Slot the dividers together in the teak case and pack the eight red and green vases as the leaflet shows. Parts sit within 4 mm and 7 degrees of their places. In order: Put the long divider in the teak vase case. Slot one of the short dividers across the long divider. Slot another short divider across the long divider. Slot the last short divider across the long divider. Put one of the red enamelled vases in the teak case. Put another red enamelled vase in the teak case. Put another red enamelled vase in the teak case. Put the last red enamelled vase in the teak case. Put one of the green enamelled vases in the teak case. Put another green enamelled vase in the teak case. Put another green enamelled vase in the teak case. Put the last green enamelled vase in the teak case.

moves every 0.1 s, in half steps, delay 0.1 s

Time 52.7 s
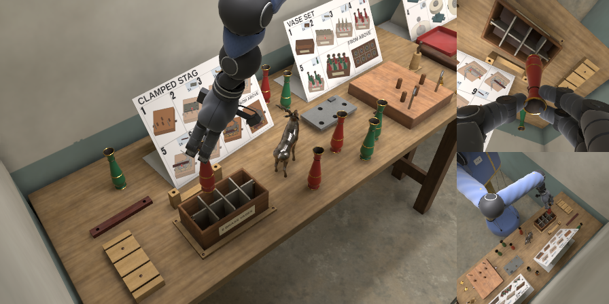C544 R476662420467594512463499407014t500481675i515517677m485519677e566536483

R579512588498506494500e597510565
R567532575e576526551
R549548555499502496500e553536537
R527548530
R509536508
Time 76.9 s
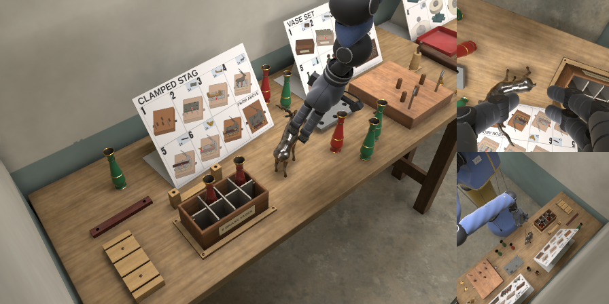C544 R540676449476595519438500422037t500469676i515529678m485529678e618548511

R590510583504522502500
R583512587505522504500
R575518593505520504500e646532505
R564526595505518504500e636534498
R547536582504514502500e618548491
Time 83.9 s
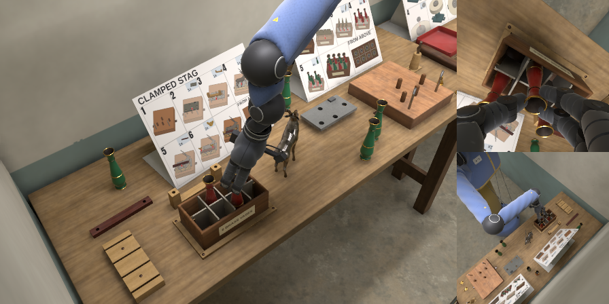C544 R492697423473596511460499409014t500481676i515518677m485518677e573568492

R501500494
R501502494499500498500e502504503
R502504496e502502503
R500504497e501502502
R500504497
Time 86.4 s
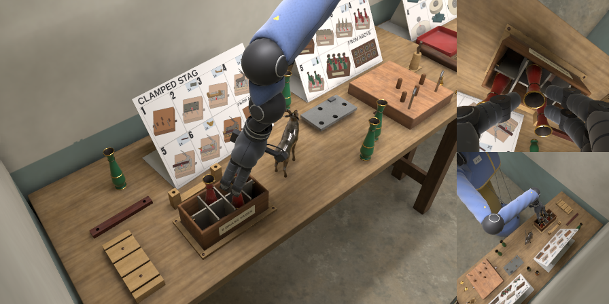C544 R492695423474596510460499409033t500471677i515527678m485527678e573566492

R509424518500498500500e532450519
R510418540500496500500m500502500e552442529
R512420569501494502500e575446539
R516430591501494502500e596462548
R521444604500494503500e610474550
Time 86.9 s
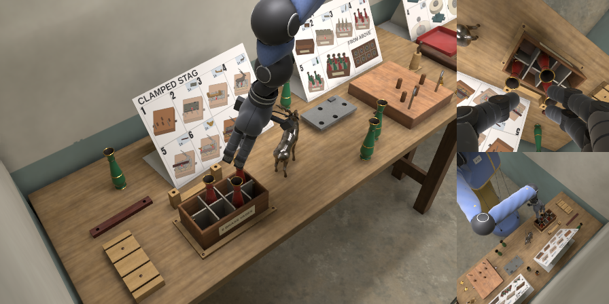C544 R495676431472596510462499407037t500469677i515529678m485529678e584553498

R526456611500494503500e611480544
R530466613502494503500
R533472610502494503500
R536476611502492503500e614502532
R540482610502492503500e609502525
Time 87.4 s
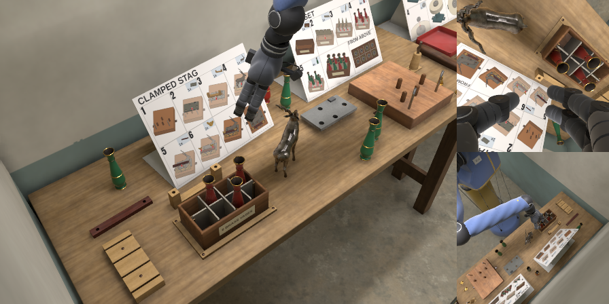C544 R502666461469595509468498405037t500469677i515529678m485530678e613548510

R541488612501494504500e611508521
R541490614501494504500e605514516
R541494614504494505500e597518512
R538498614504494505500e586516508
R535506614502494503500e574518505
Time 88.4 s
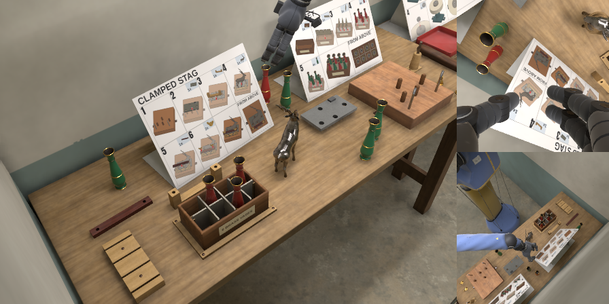C544 R520667523462592506480498402037t500469677i515529678m485530678e656553516

R499550606504494505500
R489560596504496505500
R485568574502496503500
R484568552502498503500
R490556527
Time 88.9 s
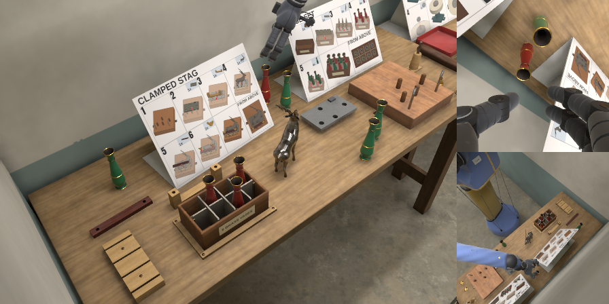C544 R519682551459591504486499401037t500469677i515529678m485530678e651561516

R495538506e476522501
R498516497
hold
hold
hold
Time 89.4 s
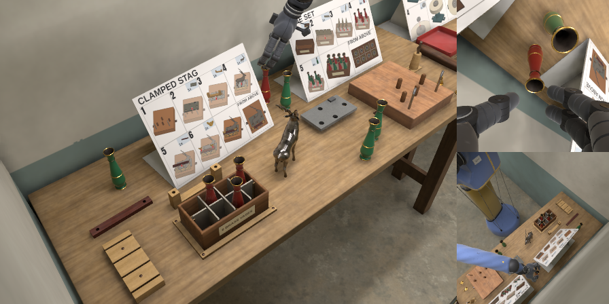C544 R517692555458591505486499401037t500469677i515529678m485530678e647565516

hold
hold
R502508496
R504520495
R505530496
R503532498t500505500i500495500m500496500
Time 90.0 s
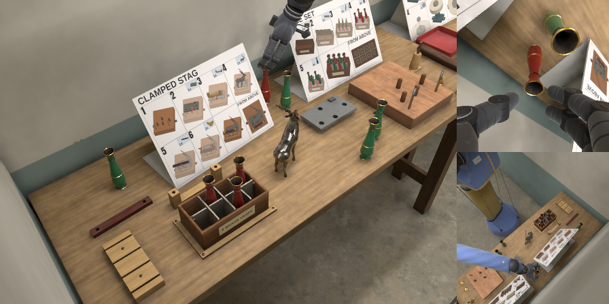C544 R517694555458590506486500401037t500469677i515529678m485530678e647566516

R500530497t500513500i500488500m500488500
R499522496t500513500i500488500
Rt500511500i500488500m500488500
R502500496t500502500i500499500m500499500
Rt500504498i500497498m500499499
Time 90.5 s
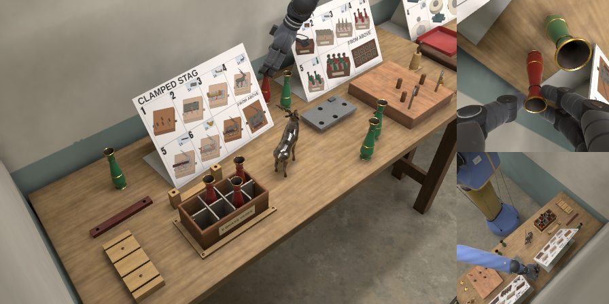C544 R518701555458591505486499401016t500480678i515519679m485519678e645570516

R500496497t500508496i500495497m500498498
Rt500509496i500493497m500495498
Rm500495498
Rt500508497i500491497m500494498
hold
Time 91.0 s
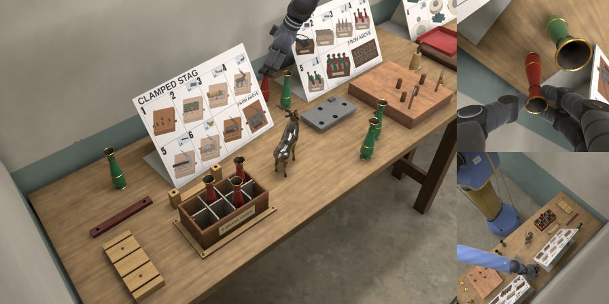C544 R518702555458591505486499401014t500482676i515519678m485518678e645570516

Rm500496499
hold
hold
R500494497
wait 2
R502494496
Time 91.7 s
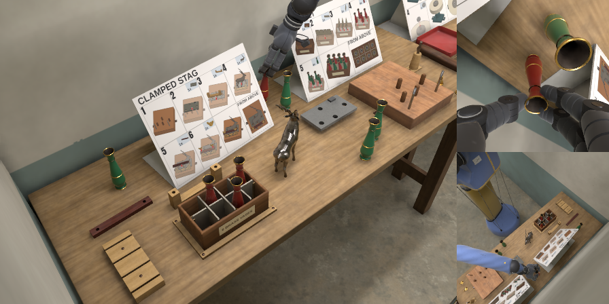C544 R518701555458591506486500401013t500482676i515519678m485517677e645570516

hold
R500484497
R500468497
R504442495e507476502
R507414490e518460501
R513392478
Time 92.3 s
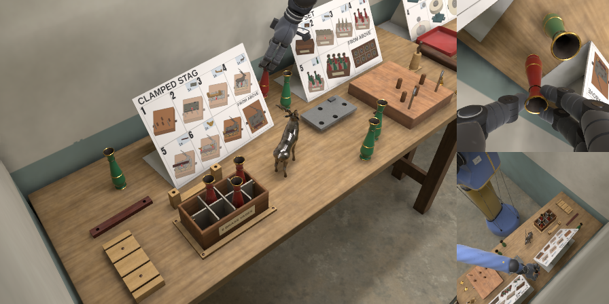C544 R518693554458590506486500401013t500482676i515519678m485517677e647567516

R520386460499502498500
R526392438499504496500
R526402418499506496500e542464496
R522418403498506497500e536468495
R517432392498504497500e522474496
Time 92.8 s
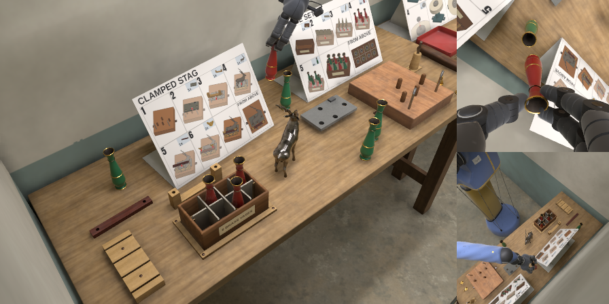C544 R524666540459591508482500402013t500483676i515519678m485517677e661555516

R505442386498504497500e503478498
R491452379496506495500e484478499
R478460374496506495500
R466466375498506497500
R456470378498506497500e427476500
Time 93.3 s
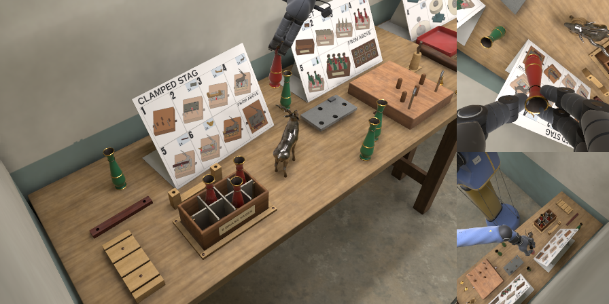C544 R523654510461592508477499403013t500483676i515519678m485517677e661548515

R449474379499504496500e410472497
R442476383499504496500e401476495
R436482385498506497500e396480491
R431484389498506497500i500490496e389480486
R430486390498504497500e380482478
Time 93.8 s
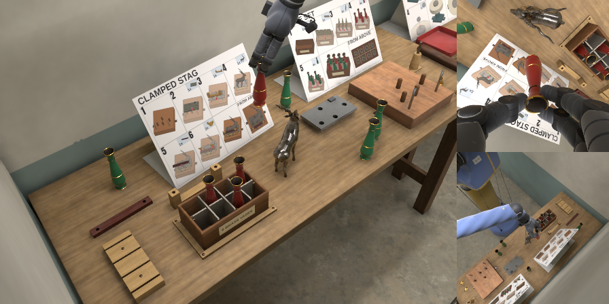C544 R508648480464593510472499404013t500483676i515519678m485517677e637541513

R429488393499506498500e381484472
R427490393499506498500e379488466
R428494391499506498500e376492458
R430498390500504497500e375492451
R431502392500504497500e379496446
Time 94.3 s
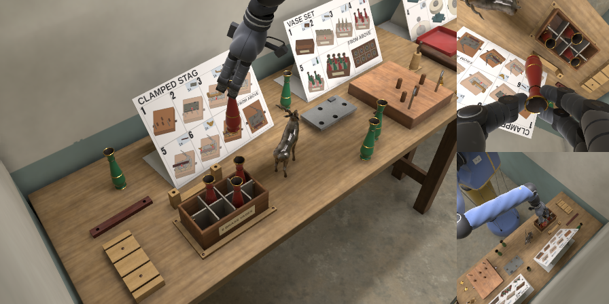C544 R489647452467594511467499406013t500483676i515519678m485517677e604536505

R434506389499506498500e383504441
R442516386500506500500e389510439
R450528387500506500500e395518437
R461540392499506498500e403528438
R474552399e413540441
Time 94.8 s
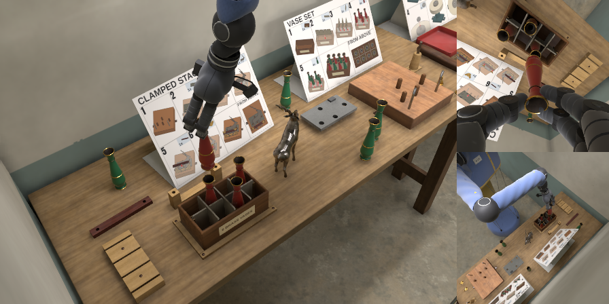C544 R473653423470595512462500408013t500483676i515519678m485517677e572536488

R489566418500502500500e433548455
R498578444500502500500e452558469
R502572466e470558483
R502552483e485544494
R502530493e498524501
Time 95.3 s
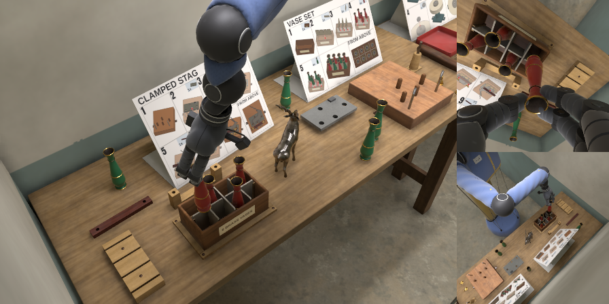C544 R470671407471595513459500409013t500483676i515519678m485517677e555548476

Re502510503
hold
hold
R500498497
hold
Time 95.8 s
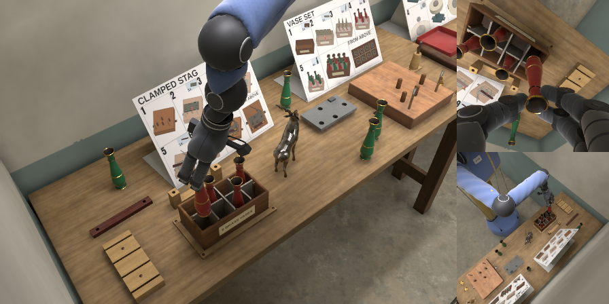C544 R470674407471595513460500408013t500483676i515519678m485517677e554550476

hold
R500500497
hold
R500498497
hold
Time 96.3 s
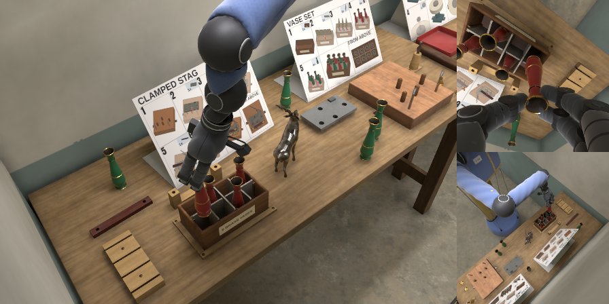C544 R470674407471595513460500408013t500483676i515519678m485517677e554550476

hold
R502508499498500501500
R504522499496500501500
R504532499496498501500
R502534499
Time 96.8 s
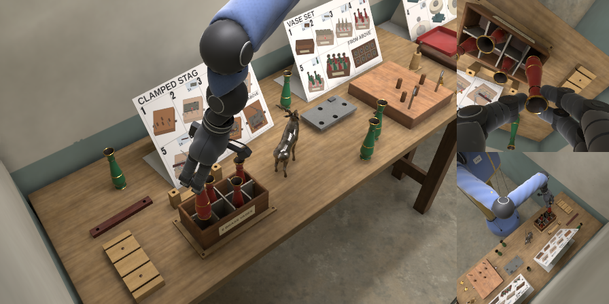C544 R471678407470595511460498408013t500483676i515519678m485517677e555553477

R500538497
R502544496
R502552496e496536498
R503558498
R500548497
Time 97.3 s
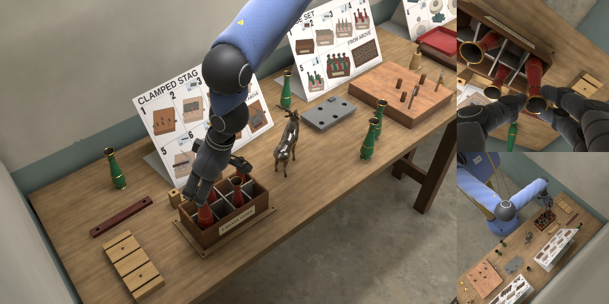C544 R471691407470595510460497408013t500483676i515519678m485517677e555561477

R500534497
R502518496
hold
hold
hold
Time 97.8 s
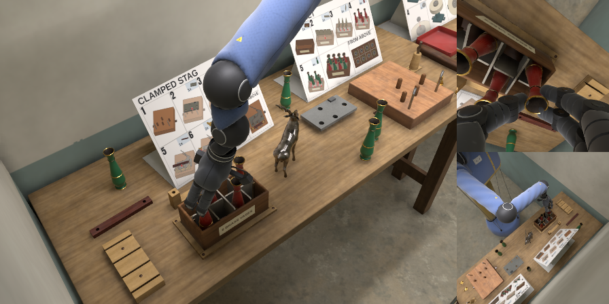C544 R471697407470595510461497408013t500483676i515519678m485517677e554568477

hold
hold
R500502497
R500508497
R500510497
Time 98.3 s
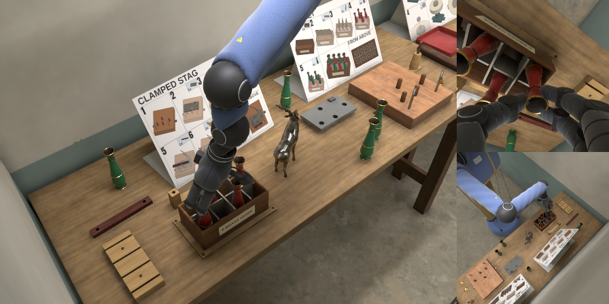C544 R471698407470595510460497408013t500483676i515519678m485517677e554568477

R500506497t500505498i500492497m500499499
R500502497t500502499i500497499m500499500
Rt500499500i500501500m500501500
Rt500498500i500502500m500502500
Rt500497500i500503500m500504500
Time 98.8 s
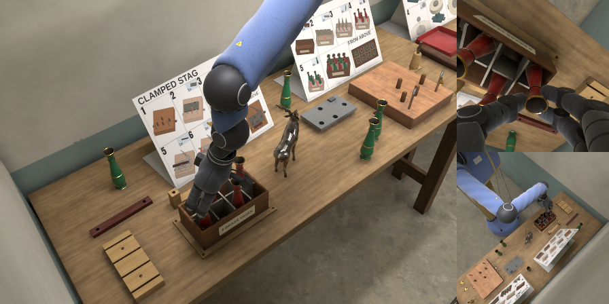C544 R471700408470595510460497408015t500481676i515520678m485517677e554569477

Rt500496500i500504500m500505500
Rt500491500i500508500m500509501
Ri500505500
hold
hold
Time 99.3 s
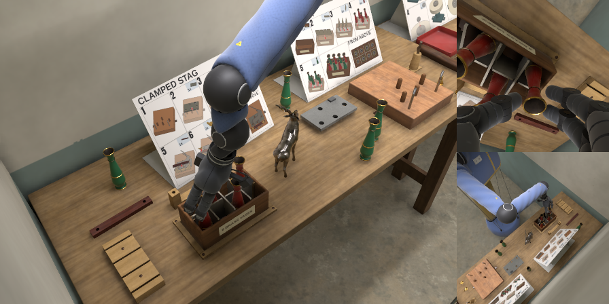C544 R471700408470595510460497408032t500472676i515527678m485526678e554569477

hold
R500496497
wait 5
R502496496
hold
hold
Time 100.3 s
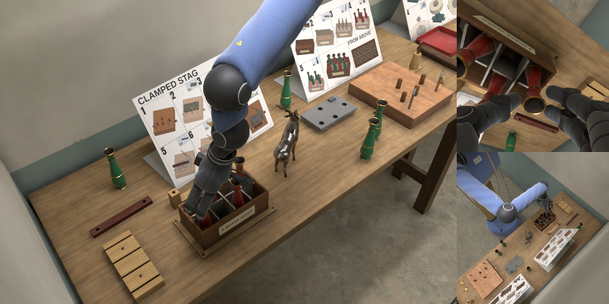C544 R471699407470595510461497408033t500471676i515527678m485527678e554569477

hold
R504482495
R505464494e502476503
R506450495e505466504
R503446498e505468506
R492440503499502498500e506464505
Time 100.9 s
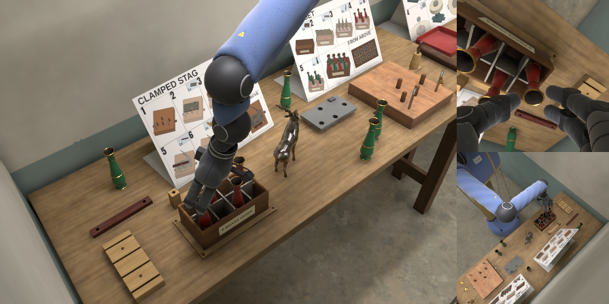C544 R472693407470595510460497408033t500471676i515527678m485527678e555564477

R476436515t500498500i500502500m500502500
R450434530500504497500
R427440543499506496500m500502500
R410450550499506496500e483474480
R402466556499506496500
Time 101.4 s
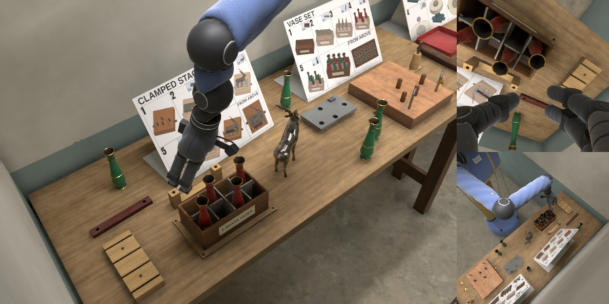C544 R462678413472595510458497409037t500469676i515529678m485529678e555555477

R398482557499506496500
R397490560499506496500e459510458
R399500559500506497500e451514449
R400506560502506499500e452522446
R404516562502506499500e449532439
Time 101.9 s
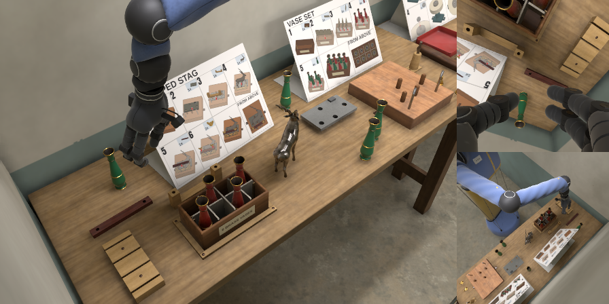C544 R435673429478597510453498412037t500469676i515529678m485529678e546554467

R405520564500506497500e441538425
R417524560500506497500e441544422
R428526557502506499500e442540416
R439536551503506500500e449554409
R446544548503504500500e446572398
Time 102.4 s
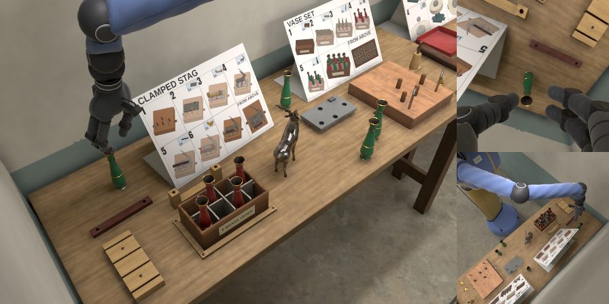C544 R412680446482598509448499415037t500469676i515529678m485529678e531562448

R460546537e453576401
R479542518e469568426
R494526505
R503514500
hold
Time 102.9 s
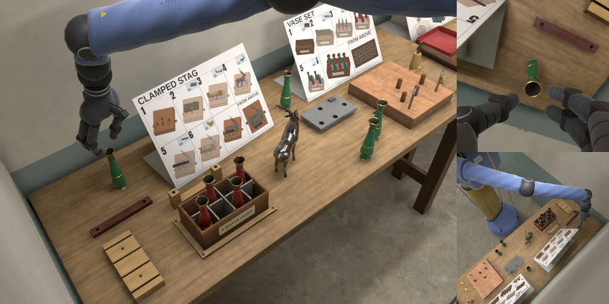C544 R402690455483598510447499415037t500469676i515529678m485529678e523575431

hold
hold
hold
hold
R509500496
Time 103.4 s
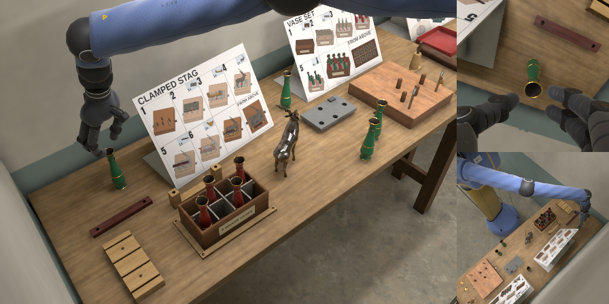C544 R402691455482598511447500415037t500469676i515529678m485529678e523575431

hold
hold
hold
R503508498500502500500
R502520499
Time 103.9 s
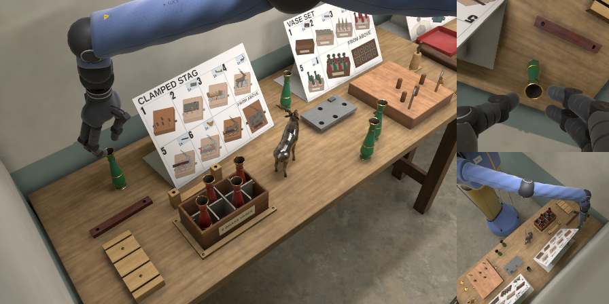C544 R402691455482598511447499415037t500469676i515529678m485529678e523575432

R503532498
R503534498t500504500i500496500m500496500
R505530496t500512500i500488500m500488500
R505520496i500488500m500488500
R506512495t500512500i500488500m500488500
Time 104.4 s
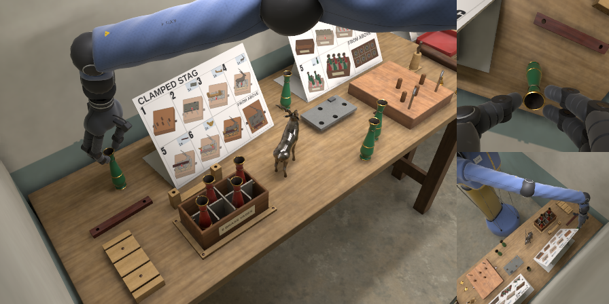C544 R402699455482598511446499416024t500476677i515523678m485523678e522583426

Rt500500499i500500499m500500499
Rt500502498i500499498m500500498
Rt500505496i500497497m500498497
hold
Rt500506498i500495499m500495499
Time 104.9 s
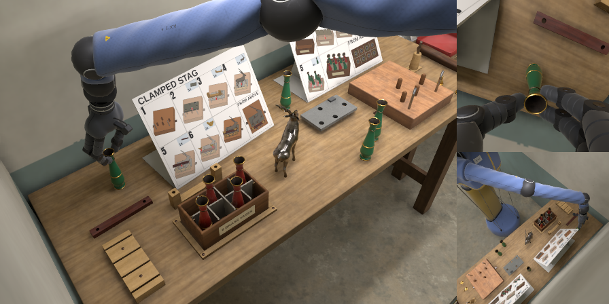C544 R401701455482598511446499416017t500480675i515520677m485519677e521585424

Ri500494499
hold
Ri500494498
Rt500506498i500494498
R510494497
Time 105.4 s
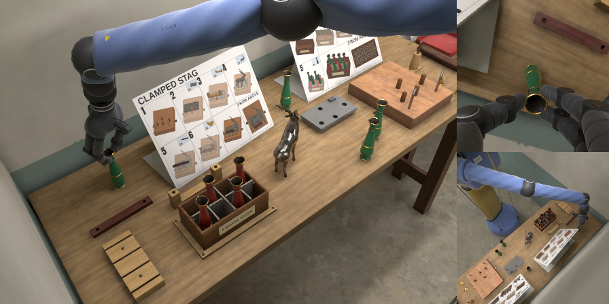C544 R401701455482598511446499416015t500480675i515519678m485518677e521584425

hold
R510494497
hold
hold
hold
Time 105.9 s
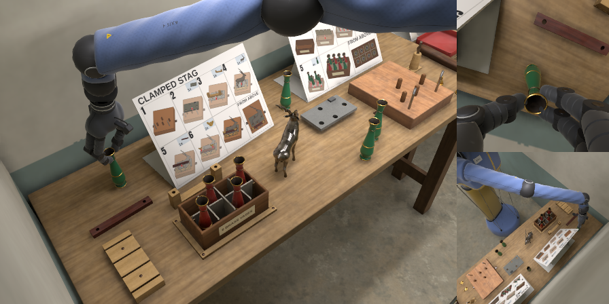C544 R402700455482598511446499416015t500481675i515519678m485518677e522583427

R508478497
R509456496
R518426491500506500500
R534410479499514498500
R558400474496528498500
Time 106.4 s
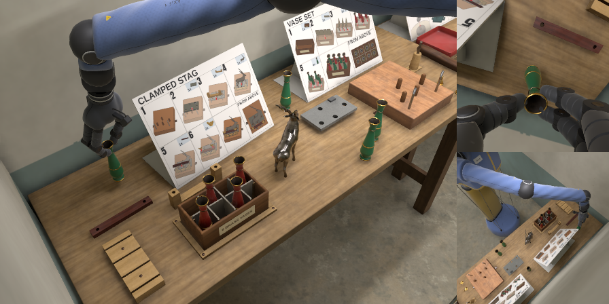C544 R404690454482598512443500418015t500481675i515519678m485518677e524576434

R580406467492540496500
R594412472492548496500
R599418478494550495500e546428561
R604424485494550495500e543402548
R610426487494550495500e544390539
